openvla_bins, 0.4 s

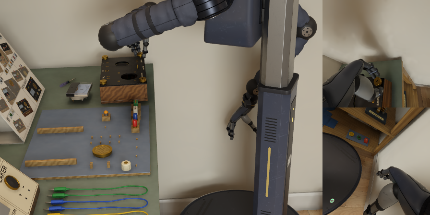R 357 115 2305, 35 89 31, -88 19 44, 96, tips 15 -12 123, 21 106 124, 4 106 125, -13 107 122, -28 104 102. L -83 -219 2159, 3 90 44, 60 33 -73, 31, tips 15 -24 124, 24 -70 125, 6 -70 125, -10 -40 63, -22 -40 57. Base. Camera 1658, -4 -90 -44

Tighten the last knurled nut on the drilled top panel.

128 128 128 128 128 128 255 128 128 128 128 128 128 128 128 128 128 128 128 128 128 128 140 125 131 128 128 128 83 128 128 128 128 128 128 128 128 128 128 128 129 128 128 129 128 128 128
